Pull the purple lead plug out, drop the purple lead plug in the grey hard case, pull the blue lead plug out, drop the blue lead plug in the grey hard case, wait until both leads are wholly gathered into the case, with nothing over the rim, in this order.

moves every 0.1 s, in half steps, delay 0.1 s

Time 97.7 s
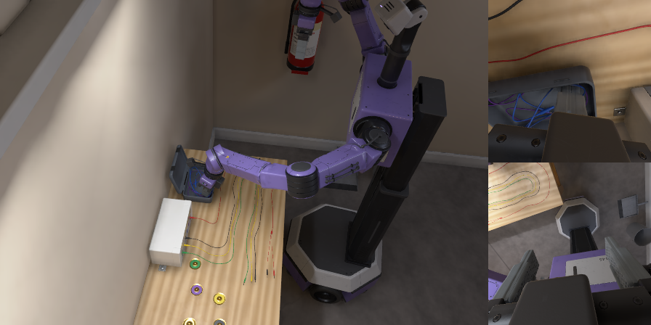C549 R556703552500600500524500597094e605685610 L479827492479598502454492411000e553742445

hold
hold
hold
hold
hold
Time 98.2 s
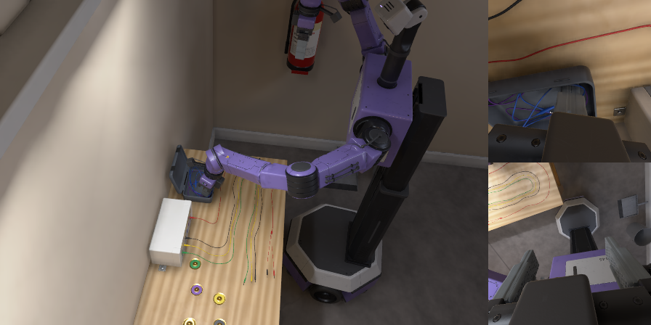C549 R556703552500600500524500597094e605685610 L479827492479598502454492411000e553742445

hold
hold
hold
hold
hold
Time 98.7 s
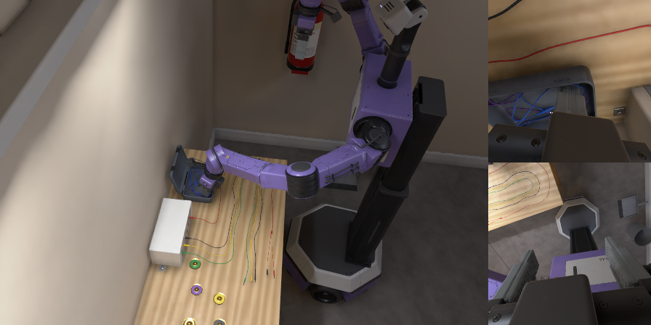C549 R556703552500600500524500597094e605685610 L479827492479598502454492411000e553742445

L500502500500500500514
L500502500500500500512
hold
L500500500
L500492500500498500500
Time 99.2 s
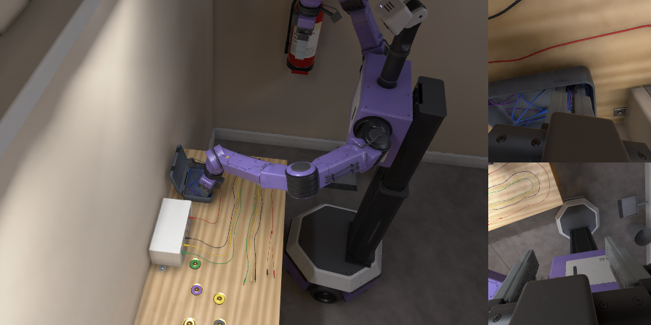C549 R556703552500600500524500597094e605685610 L479827492479598502454492411012e553742445

L499466502503488505500
L500440506508476508508
L497428512513456512500
L494436515520438512500
L488452521526418509500e505480497
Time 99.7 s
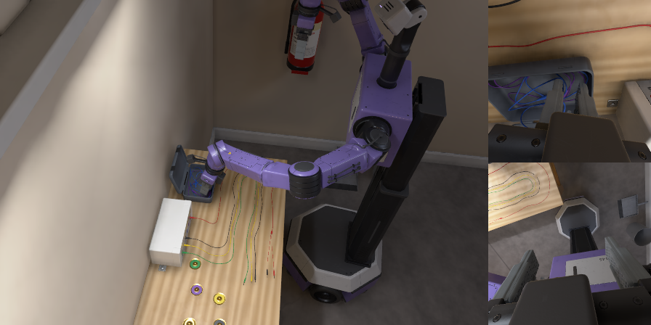C549 R556704552500600500524500597094e605685610 L479820493475597503465494406020e555739443

L483466524531406509500e499488504
L478476527535398508500
L478482527535396508500
L477488529538394506500
L475494530540394505500e484488527
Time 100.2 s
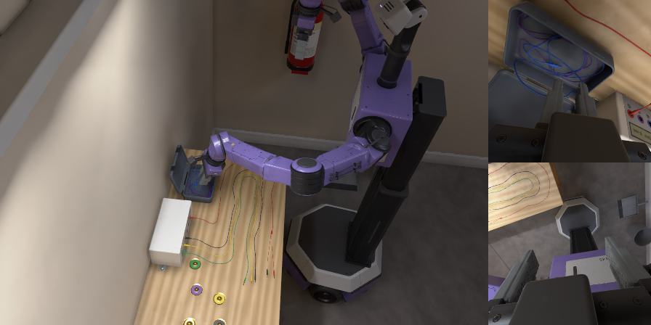C549 R556704552500600500524500597094e604685610 L475812498467594504530515406020e555735444

L470500533542396506500e482498528
L468508533543396504500
L469510535545398504500
L471510531541404503500
L481506522528432504500
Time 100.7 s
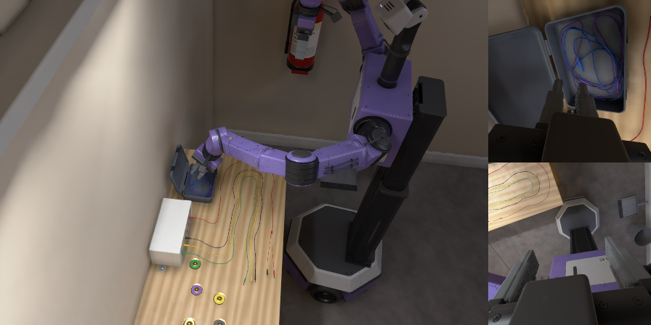C549 R556703552500600500524500597094e604685610 L469812504460592504583538460020e551734451

hold
hold
L500500500502498501500
hold
hold
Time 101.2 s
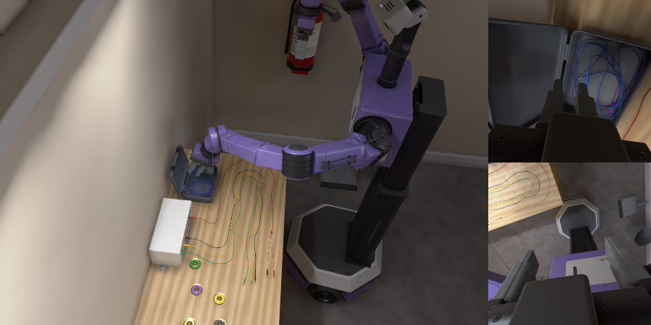C549 R556703552500600500524500597094e604685610 L467813507458591504590542491020e549733454

hold
hold
hold
hold
hold
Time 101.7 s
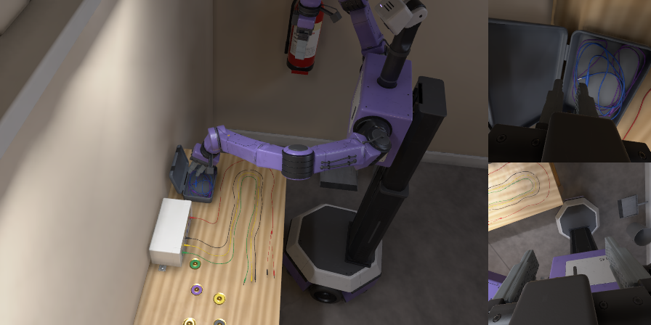C549 R556703552500600500524500597094e604685610 L467813507458591504590542491020e549733454

hold
L521494498516476509500e520498466
L543486495534452518500
L560482492549430526500
L565480491555426528540e553506423
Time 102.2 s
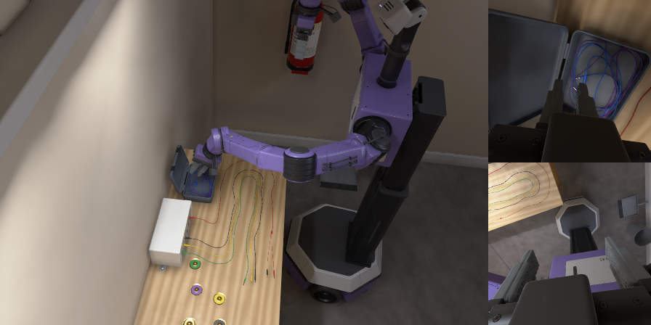C549 R556704553500600500524500597094e604685610 L469813507454589506589546504020e552733450

L567486492556426528540
L565490491559428527540
L564498493563432528534
L565504491569436530500
L567512492572442533500
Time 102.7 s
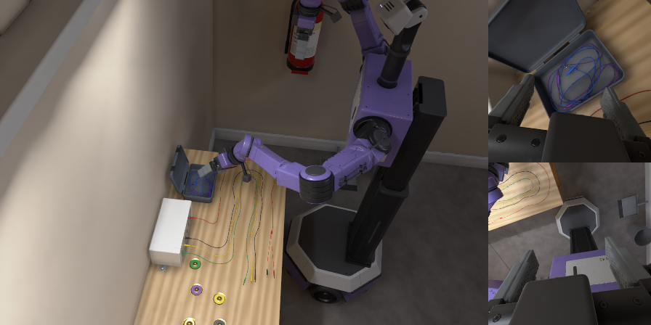C549 R556703552500600500524500597094e604685610 L483810505433574509561546565094e562736435

L565514491570446532500
L550512493555460526500
L530508496536474518500
L518506497522486510500
L513506497515490506500
